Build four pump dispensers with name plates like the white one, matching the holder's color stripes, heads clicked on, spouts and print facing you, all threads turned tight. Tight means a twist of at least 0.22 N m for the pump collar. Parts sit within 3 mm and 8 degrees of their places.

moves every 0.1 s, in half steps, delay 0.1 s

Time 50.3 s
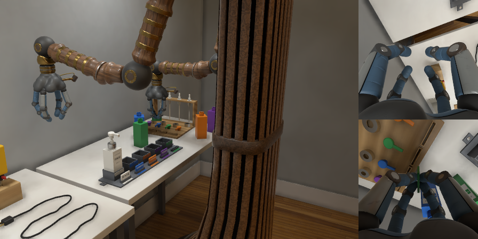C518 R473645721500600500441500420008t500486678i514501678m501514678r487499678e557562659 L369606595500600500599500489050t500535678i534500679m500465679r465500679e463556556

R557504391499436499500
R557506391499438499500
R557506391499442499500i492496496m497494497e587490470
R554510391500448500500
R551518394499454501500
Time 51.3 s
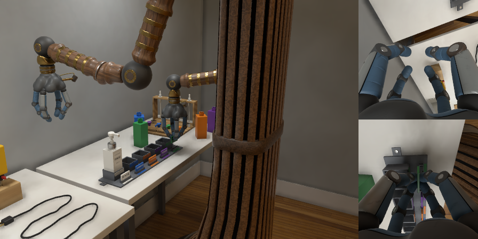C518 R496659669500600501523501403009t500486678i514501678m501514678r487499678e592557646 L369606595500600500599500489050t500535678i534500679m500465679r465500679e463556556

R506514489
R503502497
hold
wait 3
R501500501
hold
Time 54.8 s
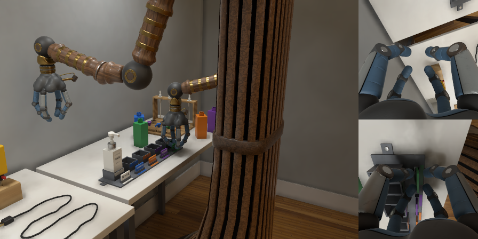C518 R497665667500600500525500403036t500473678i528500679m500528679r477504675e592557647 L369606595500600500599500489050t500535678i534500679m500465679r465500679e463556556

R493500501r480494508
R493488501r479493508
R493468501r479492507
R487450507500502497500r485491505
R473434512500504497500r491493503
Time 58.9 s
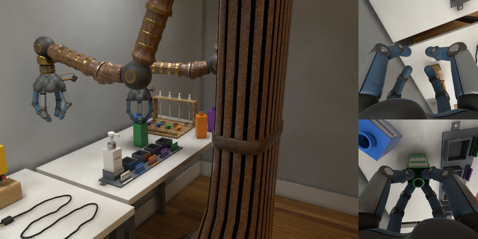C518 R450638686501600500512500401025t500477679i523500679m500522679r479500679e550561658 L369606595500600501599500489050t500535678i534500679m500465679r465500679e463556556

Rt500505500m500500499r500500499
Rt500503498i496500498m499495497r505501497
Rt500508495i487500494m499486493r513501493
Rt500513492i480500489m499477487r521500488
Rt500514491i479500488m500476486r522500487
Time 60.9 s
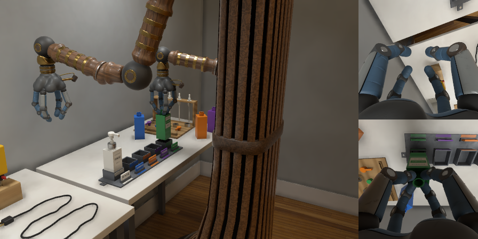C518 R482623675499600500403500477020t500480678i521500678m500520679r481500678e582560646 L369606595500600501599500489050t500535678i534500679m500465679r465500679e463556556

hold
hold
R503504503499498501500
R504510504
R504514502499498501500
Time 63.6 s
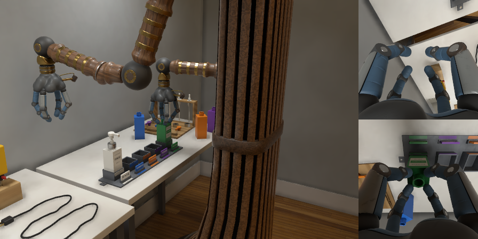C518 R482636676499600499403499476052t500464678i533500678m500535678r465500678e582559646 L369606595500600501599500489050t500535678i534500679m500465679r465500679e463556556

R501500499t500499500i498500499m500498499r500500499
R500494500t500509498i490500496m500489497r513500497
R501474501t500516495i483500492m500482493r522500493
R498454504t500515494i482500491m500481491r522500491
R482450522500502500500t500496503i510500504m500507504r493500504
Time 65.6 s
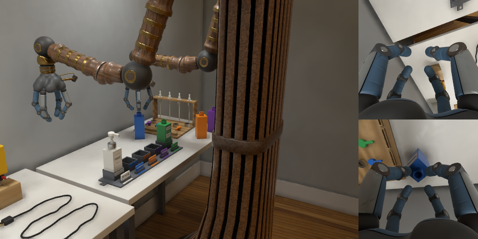C518 R445630716500600500401500484049t500465679i534500679m500534679r465500679e537558667 L369606595500600501599500489050t500535678i534500679m500465679r465500679e464556556

R503506500500502500500
R504516499500504500500
R504524499
R503530500
R503526500
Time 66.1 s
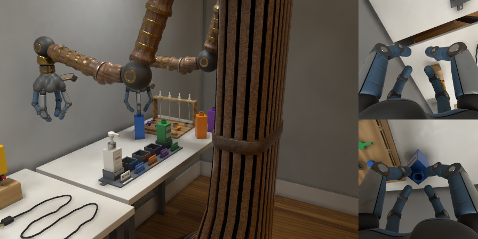C518 R445634716500600500401500486049t500465679i534500679m500534679r465500679e537558667 L369606595500600500599500489050t500535678i534500679m500465679r465500679e464556556

R503520500
R503510500
hold
hold
hold
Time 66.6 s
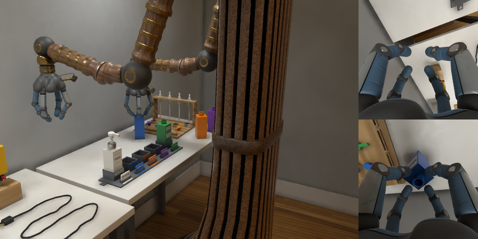C518 R445638716500600500401500486049t500465679i534500679m500534679r465500679e537558667 L369606595500600501599500489050t500535678i534500679m500465679r465500679e464556556

hold
Rt500505500i496500500m500495500r505500500
hold
Rt500505500i495500500m500495500r505500500
Rt500505500i495500500m500495500r505500500
Rt500505500i495500500m500495500r505500500
Rt500505500i495500500m500494500r505500500
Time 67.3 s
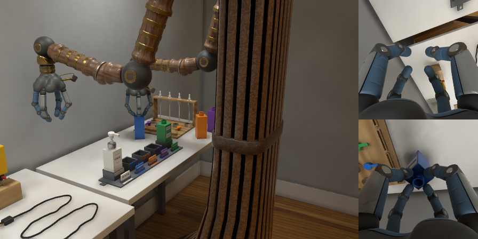C518 R445638716500600500401500486036t500473679i528500679m500528679r472500679e537558667 L369606595500600500599500489050t500535678i534500679m500465679r465500679e464556556

Rt500505500i495500500m500494500r505500500
Rt500505500i495500500m500494500r505500500
Rt500505500i495500500m500494500r505500500
R501500499t500500499i495500500m500499500r506500500
Rt500502499i498500499m500497499r502500499
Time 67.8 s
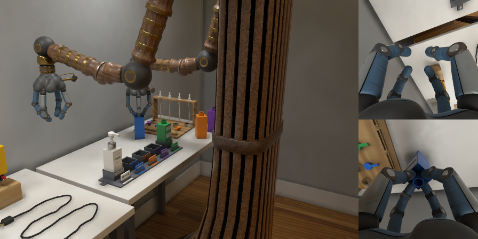C518 R445638716500600500401500486024t500478680i522500680m500522680r478500680e537558667 L369606595500600501599500489050t500535678i534500679m500465679r465500679e464556556

Rt500508496i491500495m500489494r509500495
Rt500514493i483500490m500481490r517500490
Rt500517491i478500487m500476486r522500487
R503488494
R502468482500504500500
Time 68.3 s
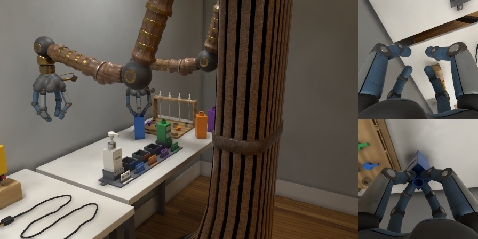C518 R445638716500600500401500486021t500480679i521500678m500520679r480500679e537558667 L369606595500600500599500489050t500535678i534500679m500465679r465500679e464556556

R500456453500510500500
R499456418500514500500
R500464390500518500500
R499472377500522500500
R499478374497524500500
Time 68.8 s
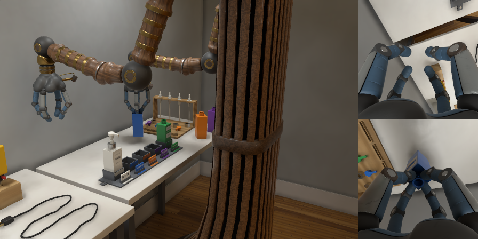C518 R444628696500600501400500499021t500480679i521500678m500520679r480500678e544560660 L369606595500600500599500489050t500535678i534500679m500465679r465500679e464556556

R499480374497526500500
R499482374499528499500
R498484375499530499500
R499484374499530501500
R501484373499528501500
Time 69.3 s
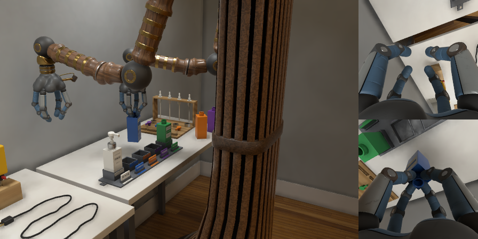C518 R443623661500600501403500526021t500480679i521500678m500520679r480500678e548561655 L369606595500600500599500489050t500535678i534500679m500465679r465500679e463556556

R501486376497526500500
R501492376497524500500
R499498377497520500500
R499504383499516501500
R501512400499512501500
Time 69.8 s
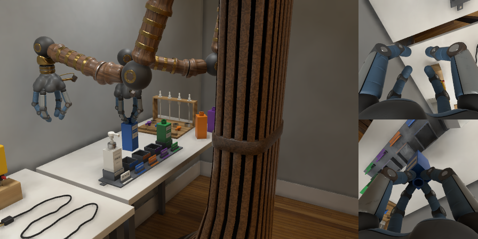C518 R443621625500600501412500547021t500480679i521500678m500520679r480501678e543560652 L369606595500600500599500489050t500535678i534500679m500465679r465500679e463556556

R501514425497508500500
R503510456497506500500
hold
R501498499
hold
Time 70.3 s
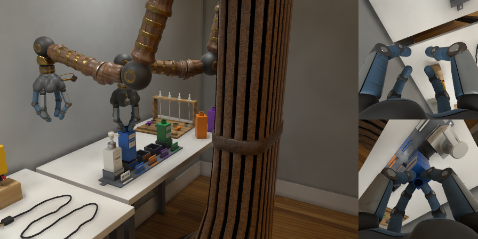C518 R443624611500600501415500553021t500480679i521500678m500520679r480501678e539559650 L369606595500600501599500489050t500535678i534500679m500465679r465500679e463556556

hold
R503504503r521498488
R504510504499500501500
R503514503
R504516502
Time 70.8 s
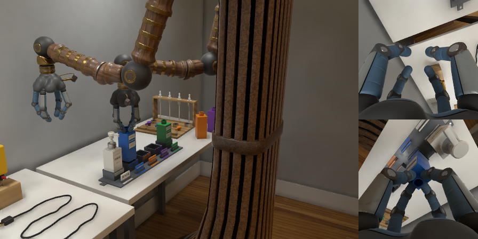C518 R443625611500600500415500553021t500480679i521500678m500520679r480500678e540560650 L369606595500600501599500489050t500535678i534500679m500465679r465500679e463556556

R504522502501500501500
R503530500
R503534500
R501532501
R503524500
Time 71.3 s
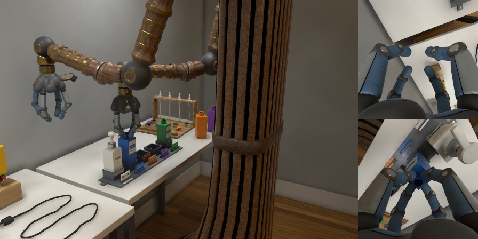C518 R443633611500600500415499553021t500480679i521500678m500520679r480500678e540560650 L369606595500600501599500489050t500535678i534500679m500465679r465500679e463556556

R503514500
R504506502
hold
hold
Rt500512494i484500491m501483491r516499491
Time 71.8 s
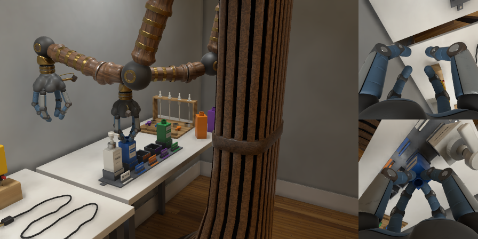C518 R443636611499600500415499553021t500480679i521500679m500520679r480500679e540560650 L369606595500600501599500489050t500535678i534500679m500465679r465500679e463556556

Rt500504498i494500497m500494497r506500497
Rt500499500i501500500m500501500r499500500
R503500500t500499500i501500500m500501500r499500500
Rt500498500i501500500m500501500r498500500
Rt500498500i502500500m500502500r498500500
Rt500494500i505500500m500507500r494500500
Rt500487500i511500500m500513500r489500500
Rt500485500i511500500m500516499r489500500
Rm500513499
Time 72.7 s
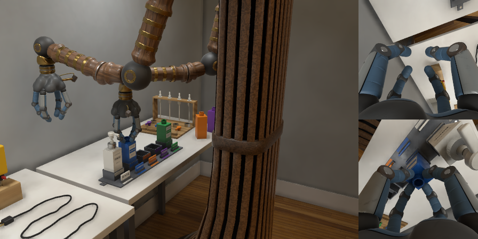C518 R443636611499600500415499553042t500468679i530500679m500530679r471500679e540560650 L369606595500600501599500489050t500535678i534500679m500465679r465500679e463556556

Rt500499500i505500500m500505500
Ri502500500m500499501
Rt500503500i499500500m500496501
Ri499500500
hold
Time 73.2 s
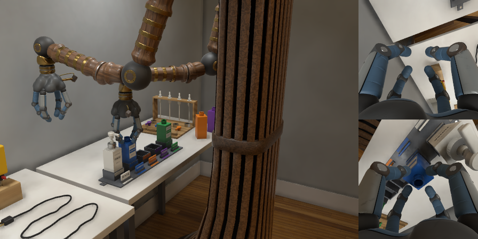C518 R443636611499600500415499553052t500465679i535500679m500536679r465500679e540560650 L369606595500600501599500489050t500535678i534500679m500465679r465500679e463556556

hold
R501492501
R501476501
R506460503
R518456516
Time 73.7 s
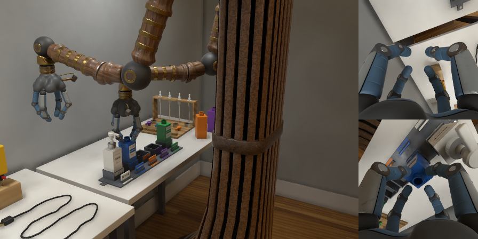C518 R443633612499600500415499553050t500465679i535500679m500535679r465500679e541560650 L369606595500600501599500489050t500535678i534500679m500465679r465500679e463556556

R533458535
R552470561500502500500
R570482583
R580492590501502499500
R581496591
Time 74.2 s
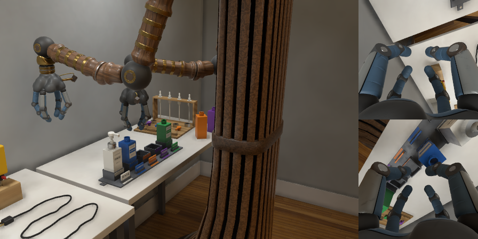C518 R455624626499600499416499553050t500465679i535500679m500535679r465500679e560562652 L369606595500600501599500489050t500535678i534500679m500465679r465500679e463556556

R580500593501502499500
R578502591501504499500
R578504591
R580504593501502499500
R580502593501504499500
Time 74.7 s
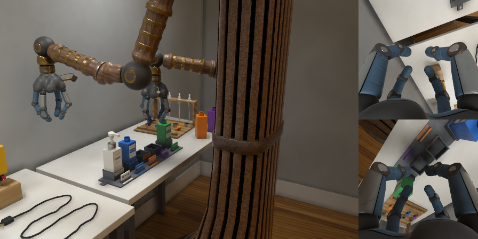C518 R476624652499600499417499555050t500465679i535500679m500535679r465500679e584559650 L369606595500600501599500489050t500535678i534500679m500465679r465500679e463556556

R578502591
R580502590501502499500
R580502590501504499500
R577502590e545484496
R577504590501502499500
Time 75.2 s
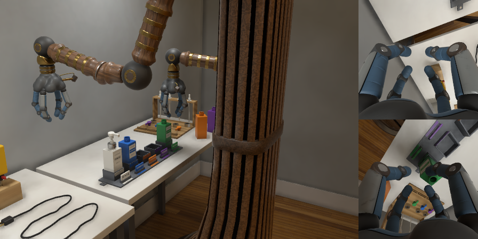C518 R498625677499600499418500558050t500465679i535500679m500535679r465500679e600555647 L369606595500600501599500489050t500535678i534500679m500465679r465500679e463556556

R577504590501502499500
R577502590501504499500
R578504588
R577506587503502500500
R573510583
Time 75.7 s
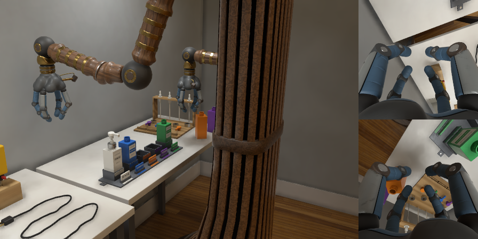C518 R519626702500600499420500560050t500465679i535500679m500535679r465500679e607552645 L369606595500600501599500489050t500535678i534500679m500465679r465500679e463556556

R567514577e505498509
R551516559e503500511
R534514539501502499500
R518508519
hold
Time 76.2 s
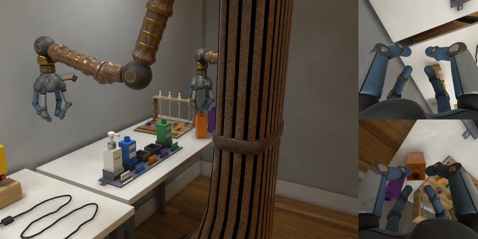C518 R533630719500600499420500560050t500465679i535500679m500535679r465500679e607552646 L369606596500600500599500489050t500535678i534500679m500465679r465500679e463556556

hold
hold
hold
hold
R503506497500498500500
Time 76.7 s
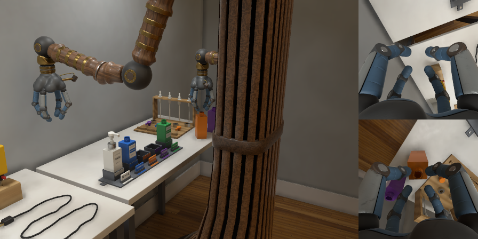C518 R533630719500600500420500561050t500465679i535500679m500535679r465500679e607551646 L369606595500600500599500489050t500535678i534500679m500465679r465500679e463556556

R504516496
R503524497
R501530499
R501528499
R501520499
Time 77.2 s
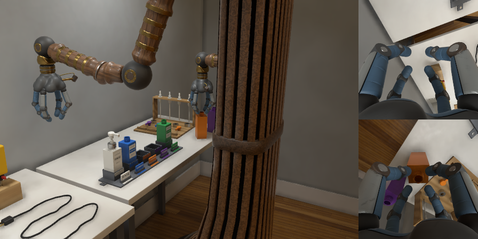C518 R533636719500600500420500560050t500465679i535500679m500535679r465500679e607552647 L369606596500600500599500489050t500535678i534500679m500465679r465500679e463556556

R501510499
hold
hold
Rt500502500i498500500m500497500r503500500
Rt500505500i495500500m500495500r505500500
Rm500495500r505500500
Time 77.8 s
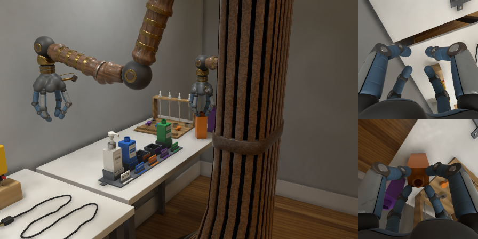C518 R533638719500600500420500560047t500467679i534500679m500533679r467500679e607552646 L369606596500600500599500489050t500535678i534500679m500465679r465500679e463556556

Rt500505500i495500500m500495500r505500500
Rt500505500i495500500m500495500r505500500
Rt500505500i495500500m500495500r505500500
Rt500505500i495500500m500495500r505500500
Rt500505500i495500500m500494500r505500500
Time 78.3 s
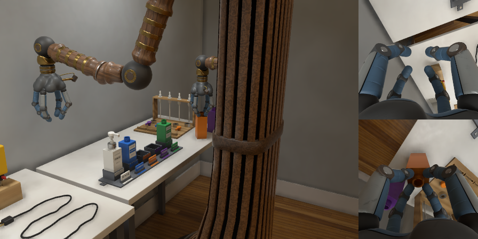C518 R533638719500600500420500560031t500475679i526500679m500526679r474500679e607552646 L369606596500600500599500489050t500535678i534500679m500465679r465500679e463556556

Rt500505500i495500500m500494500r506500500
Rt500505500i495500500m500494500r506500500
Rt500500499i494500500m500499500r506500500
Rt500504498i495500498m500494497r505500497
Rt500510494i487500492m500486492r513500492
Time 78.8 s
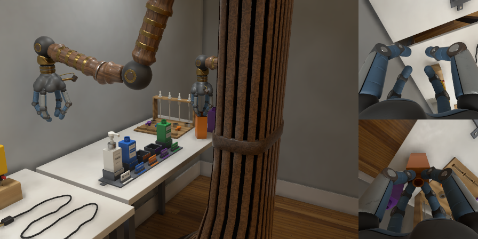C518 R533638719500600500420500560024t500478679i521500680m500521680r479500680e607552646 L369606595500600500599500489050t500535678i534500679m500465679r465500679e463556556

Rt500515492i480500487m500479487r521500487
R501496499t500513493i481500489m500480489r519500489
R497480491t500511495i485500492m500484492r516500492
R491466479500504500500
R476458451500508500500
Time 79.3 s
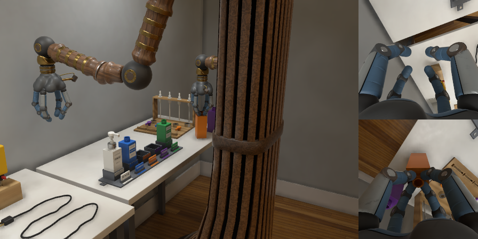C518 R533636718500600500420500560021t500480679i520500679m500520679r480500679e608551646 L369606596500600500599500489050t500535678i534500679m500465679r465500679e463556556

R460458425500512500500t500511494i484500491m500483490r517499490
R449464408500514500500t500513493i482500490m500481489r519499489
R446472402500516500500t500514492i480500488m500479487r521500487
R445478401499518501500t500515492i479500488m500478488r522500487
R443480402499520501500e490504493
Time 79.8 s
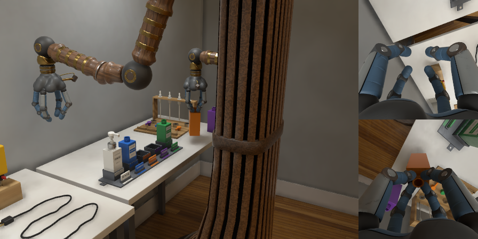C518 R520626695500600501429499570020t500480679i520500679m500520679r481500679e609550640 L369606595500600500599500489050t500535678i534500679m500465679r465500679e463556556

R445482401499522501500
R443484399499522501500
R442486401497524500500
R439488404497524500500
R435492408499524501500
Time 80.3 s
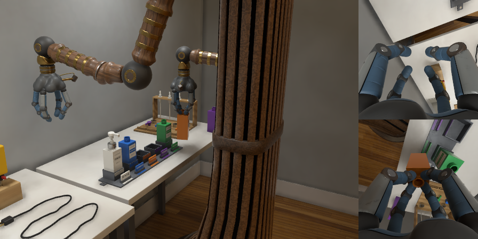C518 R503622667500600501446500584020t500480679i520500679m500520679r481500679e602553638 L369606595500600500599500489050t500535678i534500679m500465679r465500679e463556556

R430494412499524501500
R419494423499522501500
R410494431497520500500
R404498439497518500500
R402500446499516501500
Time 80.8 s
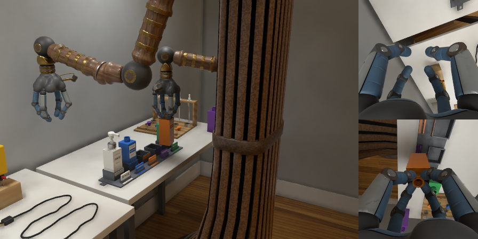C518 R481620645501600501465499594020t500480679i520500679m500520679r481500679e581559642 L369606595500600500599500489050t500535678i534500679m500465679r465500679e463556556

R405506452497514503500
R414512455497510503500
R434514466499508501500
R457512478
R479506490497502503500
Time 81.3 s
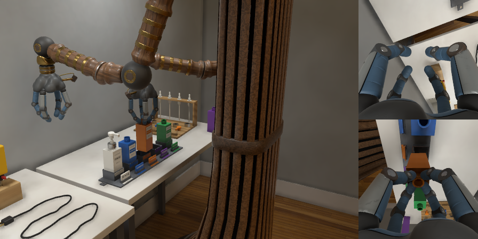C518 R457623633501600502476499597020t500480679i520500679m500520679r481500679e559562650 L369606595500600500599500489050t500535678i534500679m500465679r465500679e463556556

hold
Rt500513493i482500489m499481489r518499489
Rt500510495i485500492m499484492r515499492
hold
hold
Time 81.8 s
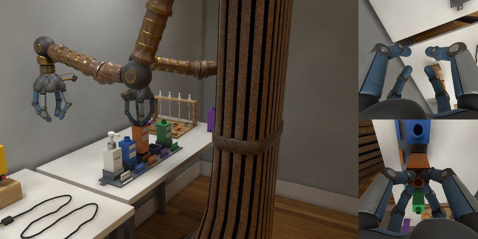C518 R456624632500600501477500597020t500480679i520500679m500520679r480500679e558562650 L369606595500600501599500489050t500535678i534500679m500465679r465500679e463556556

R503504500i485499492
R504508502499498499500
R504512502
R501516501
R503524500
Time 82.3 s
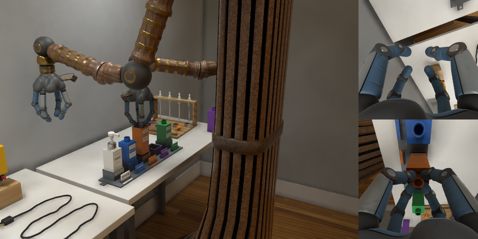C518 R456626633501600500476500597021t500480679i520500679m500520679r480500679e558562650 L369606595500600501599500489050t500535678i534500679m500465679r465500679e463556556

R503532500
R503534500
R503532500t500512494i484499491m500483491r517500491
R503524500t500513493i482499490m500481489r519500489
R504516502t500512494i484499492m500483491r517500491
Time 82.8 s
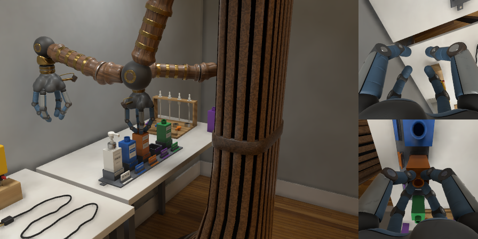C518 R456635633501600500476500597020t500480679i520500679m500520679r480500679e558562650 L369606595500600501599500489050t500535678i534500679m500465679r465500679e463556556

Rt500511494i485500492m499484491r516500491
R503502500i484500491r517500491
Rt500513493i482500490m499481490r519500489
Rt500514492i480499488m499479488r521500488
Rt500511494i484499491m500483491r517500491
Rt500504498i495500497m500494497r506500497
Rt500499500i501500500m500501500r499500500
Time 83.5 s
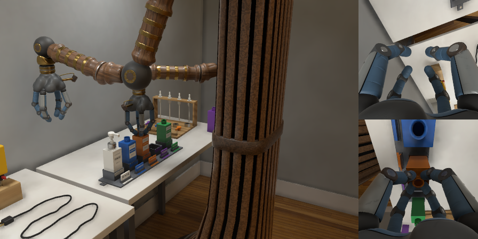C518 R456636633501600500476500597023t500479679i522500679m500521679r479500679e558562650 L369606595500600501599500489050t500535678i534500679m500465679r465500679e463556556

Rt500499500i501500500m500501500r499500500
Rt500498500i502500500m500502500r498500500
Rt500498500i502500500m500502500r498500500
Rt500494500i506500500m500507500r494500500
Rt500491500i509500500m500510500r490500500
Rt500490500i510500500m500510500r490500500
Ri508500500m500508500r492500500
Rt500495501i505500501m500505501
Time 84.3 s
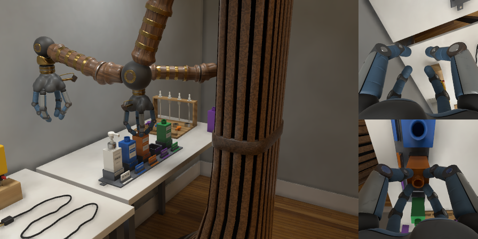C518 R455636633501600500476500597042t500469678i531500678m500530678r469500678e558562650 L369606595500600501599500489050t500535678i534500679m500465679r465500679e463556556

R503498500t500500499i499500500m500499500r501500500
R503494500t500507497i489500496m500489496r512500496
R503486500t500514494i481500491m500480491r520500491
R504478502t500513495i481500491m500481491r520500491
R504474502t500494504i507500505m500507505r492500505
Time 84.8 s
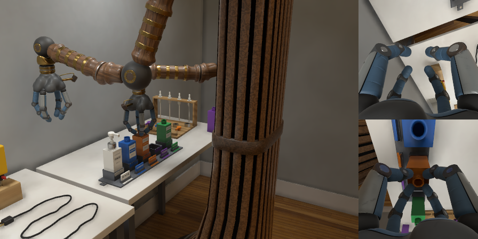C518 R456635633501600500476500597023t500477674i521500673m500520673r480500674e559562650 L369606595500600501599500489050t500535678i534500679m500465679r465500679e463556556

R503476500t500493504i506501504m500507505r494500504
R501484501t500500499i497500499m500498499r503500498
R501494501t500499501i504500502m500505502r495500502
Rt500498502
R503500500m500507503r493500503
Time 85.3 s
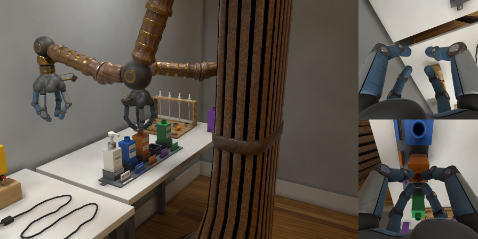C518 R456630633501600500476500597033t500472677i525500677m500525677r475500677e558562650 L369606595500600501599500489050t500535678i534500679m500465679r465500679e463556556

hold
hold
hold
R506500500
hold
hold
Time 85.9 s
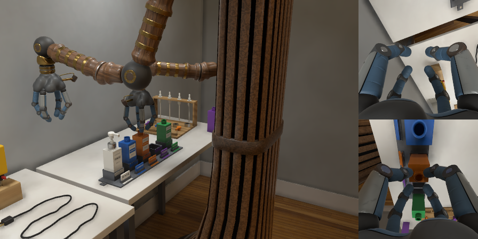C518 R456631633501600500476500597040t500470679i529500679m500530679r470500679e559562650 L369606595500600501599500489050t500535678i534500679m500465679r465500679e463556556

R501498501
hold
R503494500 L503494500
R503482500e497482503 L503480500e494480497
R503466500e497464503 L503464500e494462497
R503454500e497456503 L503452500e494454500
R503450500e499458501 L506450503e494456500
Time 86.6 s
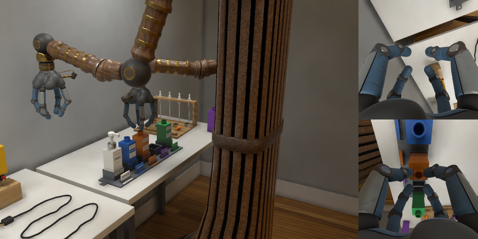C518 R456625633501600500476500597040t500470679i529500679m500530679r470500679e559555650 L369600595500600500599500489050t500535678i534500679m500465679r465500679e463550556

R503452500e497460500 L503452503e494458500
R501462501e497460503 L501462501e496460501
R501478501e497468503 L503476500e497466500
hold
hold
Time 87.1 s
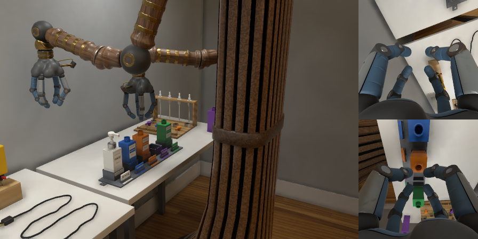C518 R456616633501600500476500597040t500470679i529500679m500530679r470500679e558546650 L369591595500600501599500489050t500535678i534500679m500465679r465500679e463541556

L503498500
hold
hold
R522502520500494500500t500495500i506500500m500505500r495500500
R541504544500486500500
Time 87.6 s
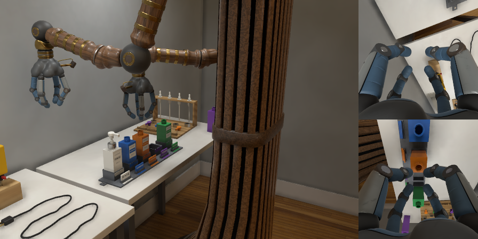C518 R457616634501600500474500597042t500469679i530500679m500531679r469500679e560547649 L369591595500600501599500489050t500535678i534500679m500465679r465500679e463541556

R560504567500476503500
R577506584501468501500
R584508591500462500500
R584510594501456499500
R584510594503450500500
